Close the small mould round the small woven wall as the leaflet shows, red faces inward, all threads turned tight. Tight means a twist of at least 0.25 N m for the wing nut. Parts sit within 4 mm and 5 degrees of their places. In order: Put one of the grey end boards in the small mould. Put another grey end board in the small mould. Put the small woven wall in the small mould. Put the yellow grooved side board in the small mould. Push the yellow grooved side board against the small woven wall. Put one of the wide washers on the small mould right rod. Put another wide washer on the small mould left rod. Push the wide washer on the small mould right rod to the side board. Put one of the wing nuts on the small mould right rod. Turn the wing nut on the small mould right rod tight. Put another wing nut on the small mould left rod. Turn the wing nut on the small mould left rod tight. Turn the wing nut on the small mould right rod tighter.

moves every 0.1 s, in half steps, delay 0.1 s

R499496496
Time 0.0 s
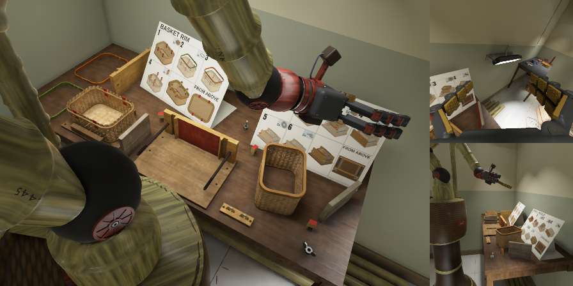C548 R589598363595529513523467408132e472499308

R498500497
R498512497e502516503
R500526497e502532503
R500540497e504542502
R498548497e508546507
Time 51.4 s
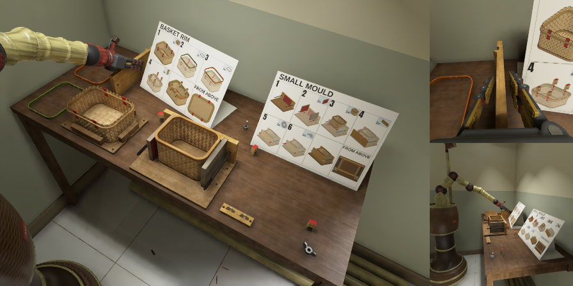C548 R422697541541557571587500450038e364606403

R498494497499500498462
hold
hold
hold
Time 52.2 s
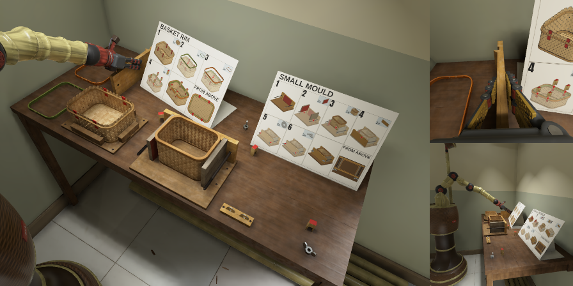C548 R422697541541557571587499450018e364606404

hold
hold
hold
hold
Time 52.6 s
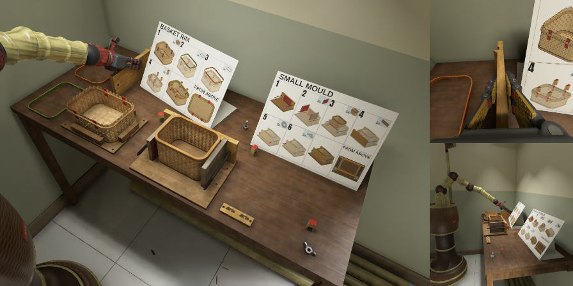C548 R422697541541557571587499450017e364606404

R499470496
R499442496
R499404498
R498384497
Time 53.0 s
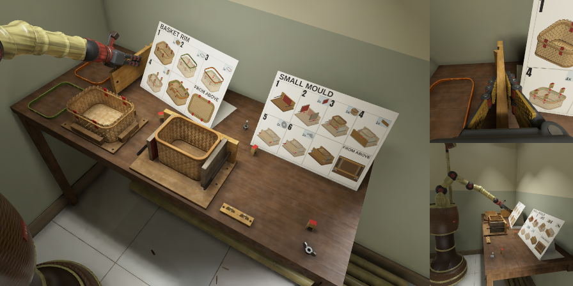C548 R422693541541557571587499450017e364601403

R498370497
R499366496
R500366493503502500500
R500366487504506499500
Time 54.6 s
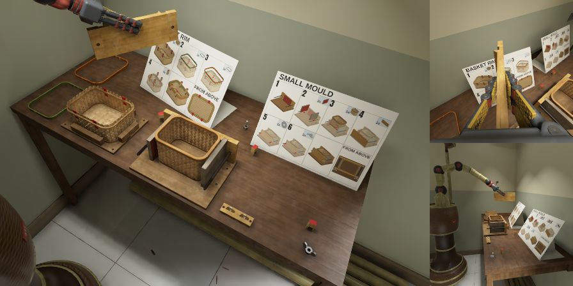C548 R440627490576553538543502410017e355544375

R540522380498536501500
R539522378498536501500
R538522377497536500500
R536524378497536500500
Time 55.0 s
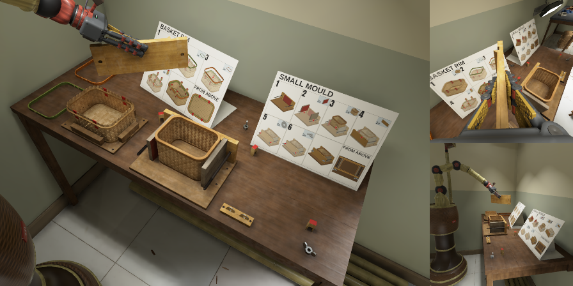C548 R448632465582555517519501402017e356543369

R534524379499534498500
R534524379499534498500
R532528376499534498500
R532528379499534498500
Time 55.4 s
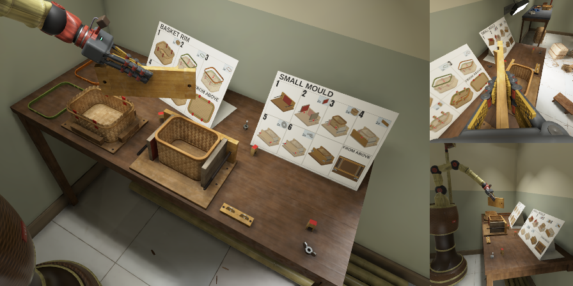C548 R456639440584555496495501400017e358543365

R530534380498534497500
R531540382498532497500
R530548387499530498500
R528558391500528500500
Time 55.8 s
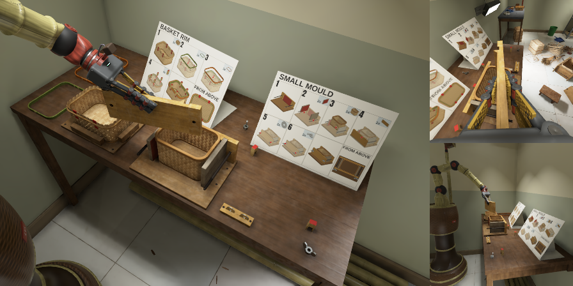C548 R463648415581554476472500404017e362544362

R528570401501526502500
R528580411501522502500
R524592429501516502500
R518600447501512502500
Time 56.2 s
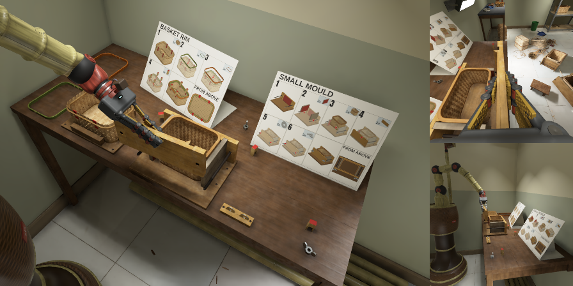C548 R468662397575555464457500410017e369551363

R509600468501508502500
R503592488
R498570494
R498544497
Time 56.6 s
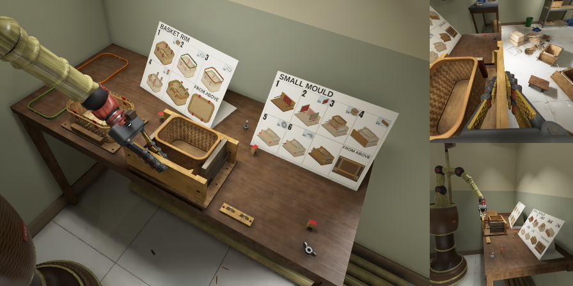C548 R471686390572556460451500413017e378563369

R498518497
hold
hold
hold
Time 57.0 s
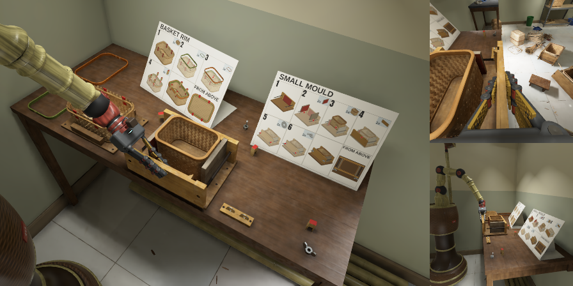C548 R471690390572556460452500412017e379567371

hold
R500496500
hold
hold
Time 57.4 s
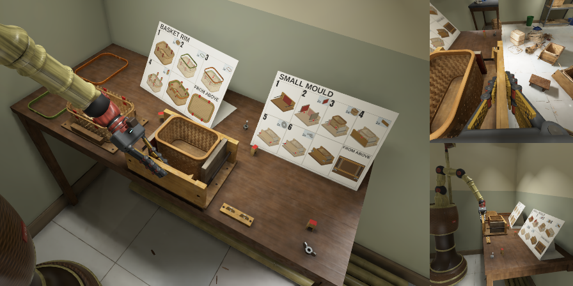C548 R471691390572556460452500413017e379567371

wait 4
R501500504501500502500
R503506510500502503500
R502508509500502503500
R500508503
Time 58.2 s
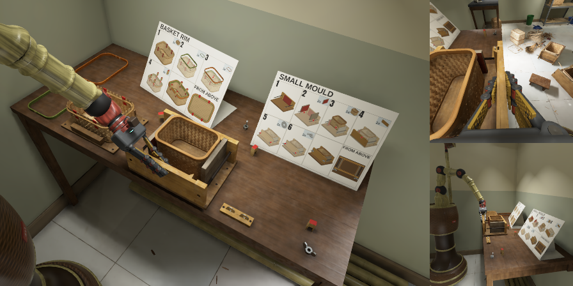C548 R472691392572557460451500413017e380568372

R499500498
hold
R498496497501500502500
hold
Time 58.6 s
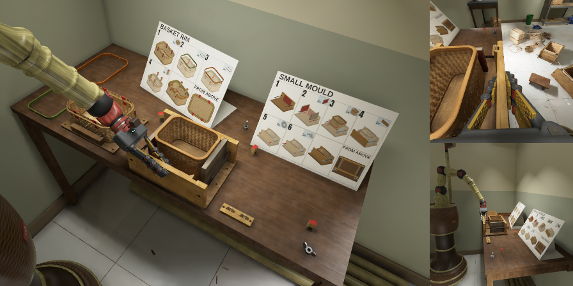C548 R472693392571557460451500413017e381569373

hold
hold
hold
hold
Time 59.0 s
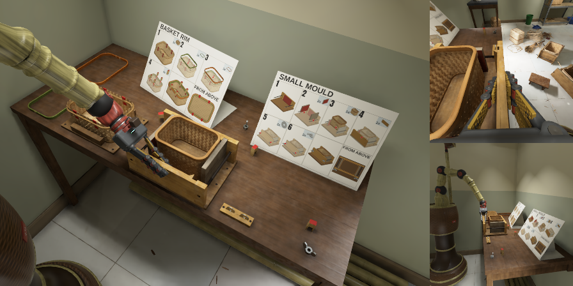C548 R472693392571557459451499413017e381569373

R499498496
R499502496
hold
hold
hold
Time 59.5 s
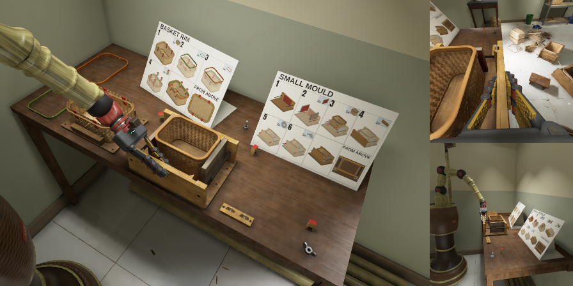C548 R472693392571557459451500413017e381569373

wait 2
R504498505
R508496511
R512494516
R509494516
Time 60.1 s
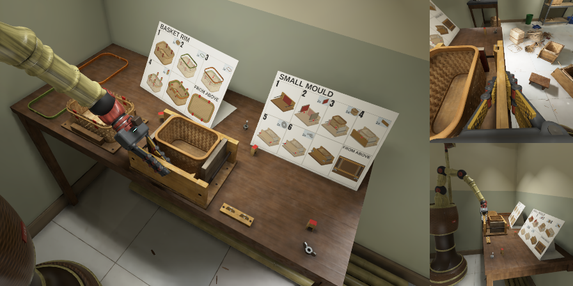C548 R473693394571558459450499413017e382570374

R508494517
R508494517
R504496509
hold
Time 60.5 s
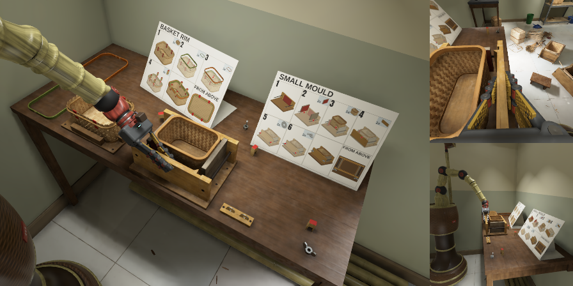C548 R475693398571558459451499413017e383571376

hold
R499496498500500500510
R499496498500500500508
hold
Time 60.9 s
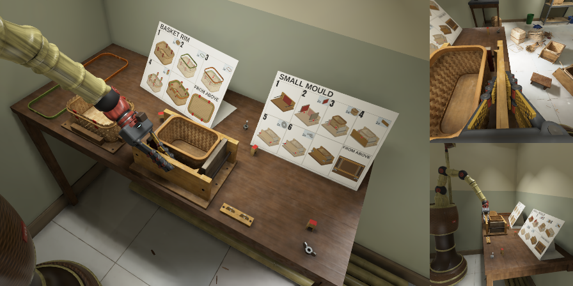C548 R475693398571558459451499413017e383571376

hold
hold
hold
hold
